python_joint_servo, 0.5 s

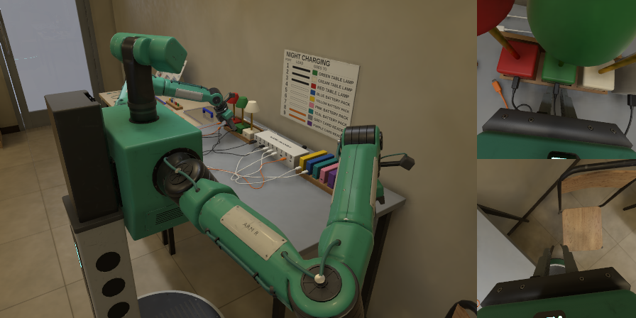R joints 122 90 -101 125 -91 102 -112, 427 -484 217, 21 -14 -97, -57 -82 0, 25. L joints 107 68 -122 86 89 -46 18, 686 541 56, 50 -2 -87, -2 -100 1, 17. Torso joints 536. Base. Camera -223 -883 723, 49 74 -45, 83 -55 1
right.servo_j([2.134, 1.575, -1.755, 2.183, -1.595, 1.786, -1.954])
right.gripper.move(0.025)
left.servo_j([1.865, 1.195, -2.122, 1.499, 1.545, -0.800, 0.318])
left.gripper.move(0.017)
torso.move(0.536)
base.move(0.000, 0.000, 0.000)

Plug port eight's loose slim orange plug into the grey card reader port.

left.servo_j([1.882, 1.294, -2.028, 1.576, 1.759, -0.904, -0.185])
